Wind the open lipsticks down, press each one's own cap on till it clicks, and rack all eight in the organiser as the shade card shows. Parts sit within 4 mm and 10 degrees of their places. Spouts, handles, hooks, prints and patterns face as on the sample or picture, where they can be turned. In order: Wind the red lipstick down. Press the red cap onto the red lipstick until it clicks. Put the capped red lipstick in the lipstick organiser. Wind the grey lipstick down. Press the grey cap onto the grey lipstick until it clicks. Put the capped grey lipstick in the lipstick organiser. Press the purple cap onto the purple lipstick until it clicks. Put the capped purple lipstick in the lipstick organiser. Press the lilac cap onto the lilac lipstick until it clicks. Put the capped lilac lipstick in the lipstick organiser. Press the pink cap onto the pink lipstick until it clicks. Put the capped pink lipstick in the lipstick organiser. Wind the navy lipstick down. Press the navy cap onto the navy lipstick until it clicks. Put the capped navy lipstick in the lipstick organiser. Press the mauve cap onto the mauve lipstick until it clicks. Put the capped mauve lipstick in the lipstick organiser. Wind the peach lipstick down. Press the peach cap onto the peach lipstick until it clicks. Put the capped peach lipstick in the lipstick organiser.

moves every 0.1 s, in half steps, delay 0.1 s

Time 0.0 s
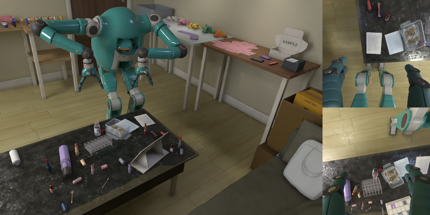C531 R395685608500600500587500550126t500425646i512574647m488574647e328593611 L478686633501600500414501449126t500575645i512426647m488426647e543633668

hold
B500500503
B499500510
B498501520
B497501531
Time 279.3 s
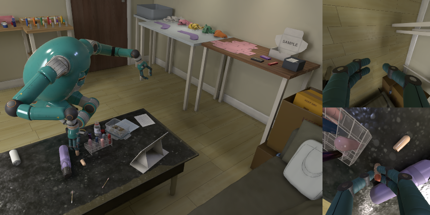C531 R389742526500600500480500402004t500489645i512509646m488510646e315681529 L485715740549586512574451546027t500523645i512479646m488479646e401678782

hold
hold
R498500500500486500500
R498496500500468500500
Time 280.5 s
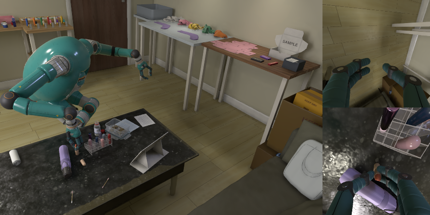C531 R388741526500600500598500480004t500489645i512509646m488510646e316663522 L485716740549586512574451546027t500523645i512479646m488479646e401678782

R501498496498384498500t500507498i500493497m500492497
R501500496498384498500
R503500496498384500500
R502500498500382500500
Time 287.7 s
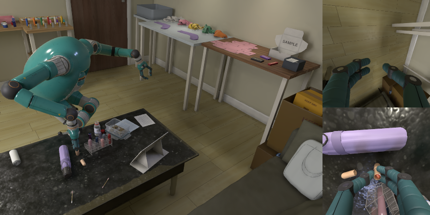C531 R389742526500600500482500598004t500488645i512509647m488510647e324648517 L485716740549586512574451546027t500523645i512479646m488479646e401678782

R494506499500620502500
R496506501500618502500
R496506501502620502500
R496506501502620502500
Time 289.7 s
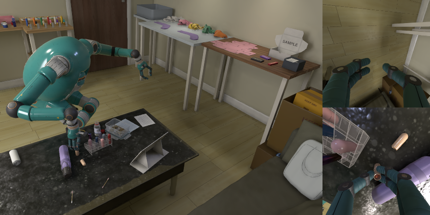C531 R389742526500600500479500402004t500489645i512508646m488510647e315683530 L485716741549586512574451546027t500523645i512479646m488479646e401678782

R498502502t500499500i500499500m500499500
Rt500499500i500501500m500501500
Rt500498500i500503500m500503500
Rt500497500i500505500m500504500
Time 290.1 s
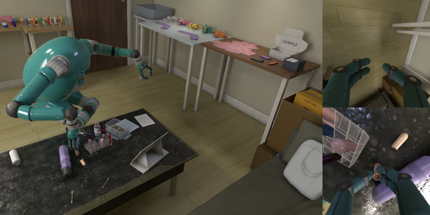C531 R388742526500600500479500402007t500486646i512509646m488512647e314683530 L485716740549586512574451546027t500523645i512479646m488479646e401678782

Rt500492499i500511500m500509499
R500500500t500491499i500513500m500511499
Rt500494500i500509500m500508500
Ri500504500m500504500
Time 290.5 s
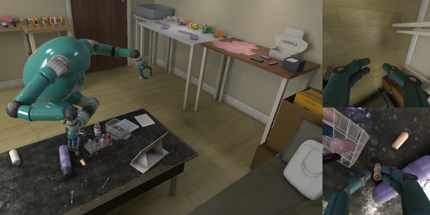C531 R388742526500600500479500402027t500478645i512521646m488521646e314683530 L485716740549586512574451546027t500523645i512479646m488479646e401678782

hold
hold
hold
Rm500499500
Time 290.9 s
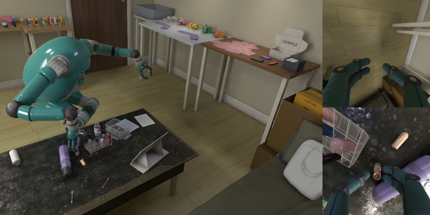C531 R388742526500600500479500402028t500477646i512522646m488522646e314683530 L485716740549586512574451546027t500523645i512479646m488479646e401678782

hold
hold
hold
hold
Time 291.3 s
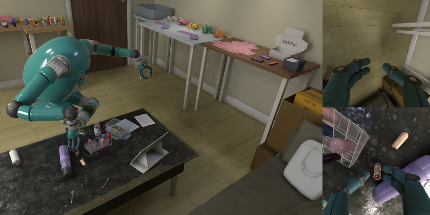C531 R388742526500600500479500402028t500477646i512522646m488522646e314683530 L485716740549586512574451546027t500523645i512479646m488479646e401678782

hold
hold
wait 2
R500490500
R500478500
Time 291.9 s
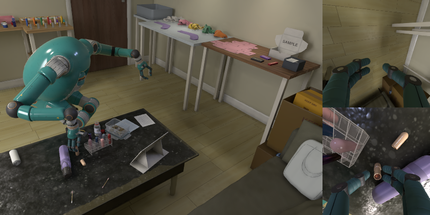C531 R388742526500600500479500402028t500477646i512522646m488521646e314683530 L485716740549586512574451546027t500523645i512479646m488479646e401678782

R503460496502490500500
R505448493504476501500
R511458486508454502500
R514478478512434500500
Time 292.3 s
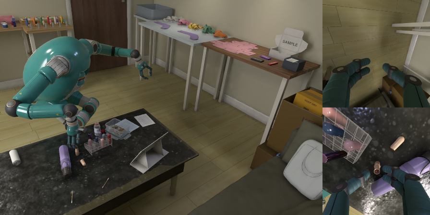C531 R389733526500600502492502400028t500477646i512522646m488521646e316677526 L485716740549586512574451546027t500523645i512479646m488479646e401678782

R517490475513426498500
R517496475513424496500
R517500477515424497500
R517504477515424495500
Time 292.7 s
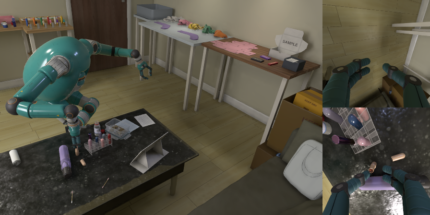C531 R393731520495599511546512412028t500477646i512522646m488521646e323672521 L485716740549586512574451546027t500523645i512479646m488479646e401678782

R517506477516424491500
R517508477516426489500
R517510477519426487500
R517510475519426487500
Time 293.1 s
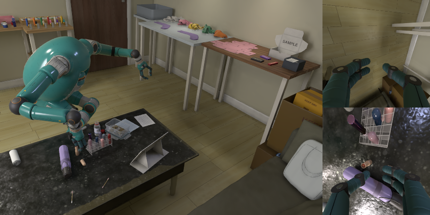C531 R396733515492597521586518453028t500477646i512522646m488521646e330670519 L485716740549586512574451546027t500523645i512479646m488479646e401678782

R515512474517426485500
R515516476520426481500
R517520477520428481500
R517522477520430479500
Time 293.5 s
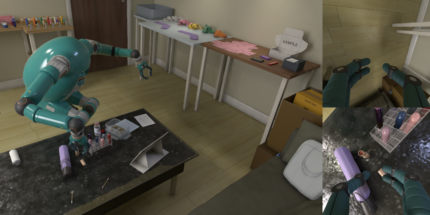C531 R399736510488595530599510509028t500477646i512522646m488521646e339671517 L485716740549586512574451546027t500523645i512479646m488479646e401678782

R514526478521432478500
R514530480518438479500
R511532486513456484500
R506528491508474491500
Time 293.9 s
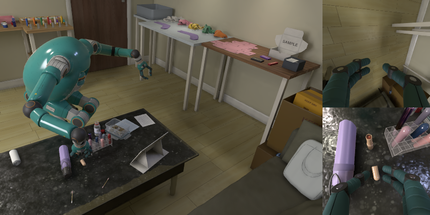C531 R403742505484591537584492554028t500477646i512522646m488521646e348675517 L485716740549586512574451546027t500523645i512479646m488479646e401678782

R503516496
hold
hold
R498500500500500500500
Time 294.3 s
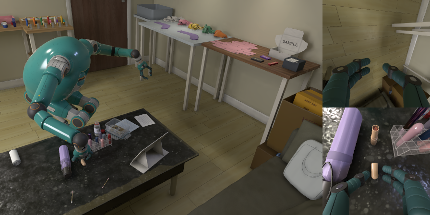C531 R403745505483591538580489559028t500477646i512522646m488521646e349677518 L485716740549586512574451546027t500523645i512479646m488479646e401678782

hold
R500504500
R500516500
R500526500
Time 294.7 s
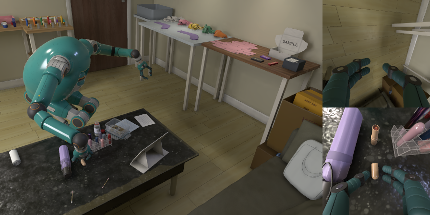C531 R403747505483591539580489560028t500477646i512522646m488521646e350677518 L485716740549586512574451546027t500523645i512479646m488479646e401678782

R500528500
R500526500
R500520500
R500514500
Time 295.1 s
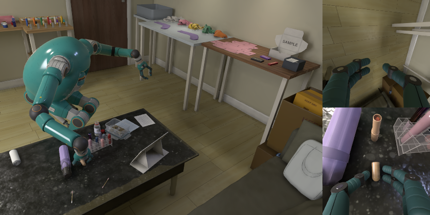C531 R403752505483591539580489560028t500477646i512522646m488521646e351680519 L485716740549586512574451546027t500523645i512479646m488479646e401678782

R500508500
R500508500
Rt500499500
R502506500500500498500
Rt500498501
hold
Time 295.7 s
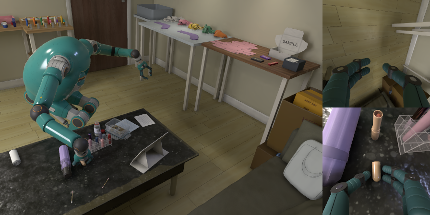C531 R403753504483591538580490560027t500478645i512522646m488521646e351680519 L485716741549586512574451546027t500523645i512479646m488479646e401678782

Rt500502501i500497500m500497500
R500504502t500503501i500496501m500496501
R500502502t500504500i500496500
Rt500504500i500495500m500495500
Rt500505500i500495500m500494500
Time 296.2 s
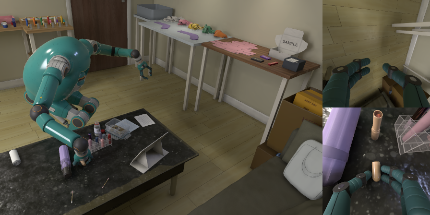C531 R403753505483591538580489560019t500482645i512518647m488517647e351680519 L485716740549586512574451546027t500523645i512479646m488479646e401678782

Ri500495500m500494499
Rt500499500i500495500m500499500
Rt500502499i500499499m500497499
Rt500506498i500497498m500495498
